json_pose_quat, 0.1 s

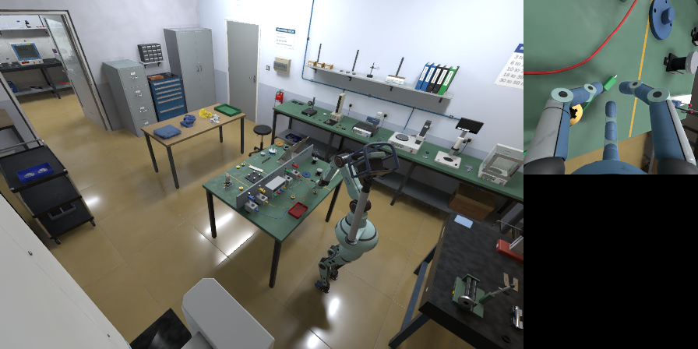R 479 -265 45, 44 -44 -78, -32 -89 32, 29, tips 0 -22 147, 20 11 146, -19 11 146. Base. Camera -222 1513 1551, 50 -62 -61, -76 -65 5
{"arm": {"position": [0.479, -0.265, 0.045], "rotation": [0.202, 0.937, -0.117, 0.262], "gripper": 0.029, "thumb": [0.000, -0.022, 0.147], "index": [0.020, 0.011, 0.146], "middle": [-0.019, 0.011, 0.146]}, "base": [0.000, 0.000, 0.000]}

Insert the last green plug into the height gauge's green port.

{"arm": {"position": [0.490, -0.274, 0.033], "rotation": [0.202, 0.937, -0.116, 0.262], "thumb": [0.000, -0.022, 0.146], "index": [0.020, 0.012, 0.146]}}
